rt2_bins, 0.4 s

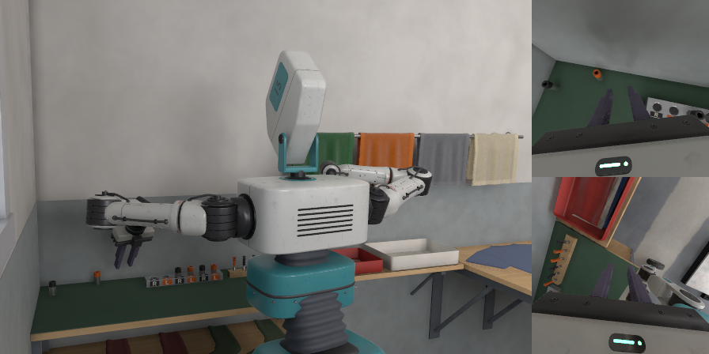R 327 -268 170, 14 -2 -99, -97 -22 -13, 34. L 644 340 85, 53 11 -84, 21 -98 0, 35. Base. Camera -1044 706 609, 87 -48 -13, -48 -88 2

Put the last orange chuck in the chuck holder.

0 128 128 128 128 128 128 187 148 162 126 128 132 144 185 128 128 128
